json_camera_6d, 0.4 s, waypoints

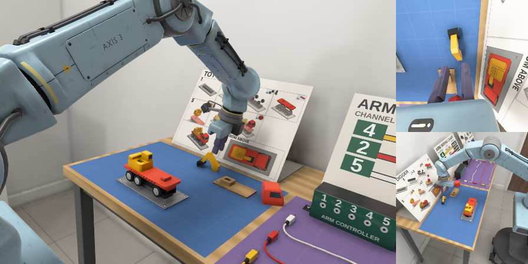R 66 43 859, -25 88 40, 52 -23 82, 24. Camera 372, 7 -95 -30
{"arm": {"position": [0.066, 0.043, 0.859], "rotation": [-0.815, -0.416, 0.403, 0.522, -0.226, 0.823], "gripper": 0.024}}

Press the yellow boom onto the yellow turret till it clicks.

{"arm": {"position": [0.054, 0.074, 0.872], "rotation": [-0.811, -0.417, 0.410, 0.529, -0.225, 0.818], "gripper": 0.024}}
